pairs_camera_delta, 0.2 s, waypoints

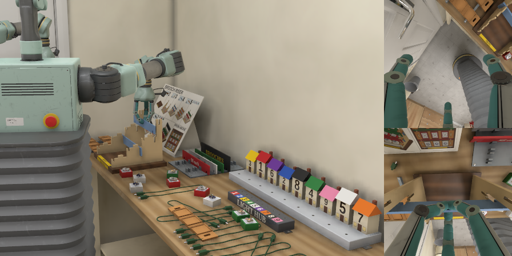R -205 -32 2187, -2 98 22, -9 22 -97, 0, tips 0 -6 145, 5 3 145, -10 7 146. L -624 -197 2128, -1 97 24, 99 -2 11, 142, tips 0 82 147, 71 -41 147, -71 -41 147. Base. Camera 666, 1 -97 -24

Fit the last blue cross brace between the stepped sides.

R: position x=+4 y=+7 z=+5 rotation rx=+0.4 ry=+0.4 rz=-0.8 grip=+36 thumb thumb_x=+0 thumb_y=+26 thumb_z=-19 index index_x=-31 index_y=-17 index_z=-30 middle middle_x=+34 middle_y=-20 middle_z=-31 | L: position x=+0 y=+0 z=+0 rotation rx=+0.0 ry=+0.0 rz=+0.0 | base forward=+0 left=+0 turn_left=+0.0
